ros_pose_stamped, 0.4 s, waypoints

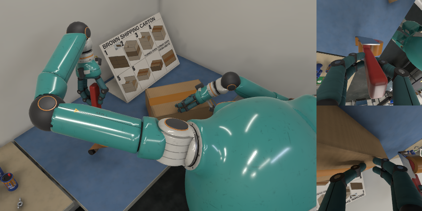R 392 71 943, 31 71 -63, -76 59 28, 14, tips 0 -16 144, 12 16 147, -12 15 146. L 349 408 1099, -30 -5 -95, -57 -79 22, 17, tips 0 17 145, 12 -17 147, -12 -17 147. Base. Camera -433 412 1786, 70 -21 -69, -28 -96 0
right_pose: {position: {x: 0.3924, y: 0.0712, z: 0.9431}, orientation: {x: -0.345, y: 0.836, z: 0.296, w: 0.309}}
right_gripper: {position: 0.0141}
right_thumb: {thumb_x: 0.0000, thumb_y: -0.0157, thumb_z: 0.1445}
right_index: {index_x: 0.0115, index_y: 0.0161, index_z: 0.1467}
right_middle: {middle_x: -0.0115, middle_y: 0.0149, middle_z: 0.1462}
left_pose: {position: {x: 0.3494, y: 0.4083, z: 1.0992}, orientation: {x: 0.936, y: -0.316, z: -0.138, w: 0.073}}
left_gripper: {position: 0.0167}
left_thumb: {thumb_x: 0.0000, thumb_y: 0.0168, thumb_z: 0.1447}
left_index: {index_x: 0.0115, index_y: -0.0169, index_z: 0.1466}
left_middle: {middle_x: -0.0115, middle_y: -0.0171, middle_z: 0.1470}
base: {forward: 0.0000, left: 0.0000, turn_left: 0.000}

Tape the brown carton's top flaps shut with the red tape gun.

right_pose: {position: {x: 0.3945, y: 0.0705, z: 0.9333}, orientation: {x: -0.342, y: 0.841, z: 0.293, w: 0.300}}
right_gripper: {position: 0.0273}
right_thumb: {thumb_x: 0.0000, thumb_y: -0.0284, thumb_z: 0.1485}
right_index: {index_x: 0.0115, index_y: 0.0164, index_z: 0.1470}
right_middle: {middle_x: -0.0115, middle_y: 0.0153, middle_z: 0.1464}
left_pose: {position: {x: 0.3328, y: 0.4271, z: 1.0723}, orientation: {x: 0.913, y: -0.365, z: -0.175, w: 0.053}}
left_gripper: {position: 0.0022}
left_thumb: {thumb_x: 0.0000, thumb_y: -0.0090, thumb_z: 0.1305}
left_index: {index_x: 0.0115, index_y: 0.0046, index_z: 0.1382}
left_middle: {middle_x: -0.0115, middle_y: 0.0053, middle_z: 0.1376}
base: {forward: 0.0000, left: 0.0001, turn_left: 0.000}
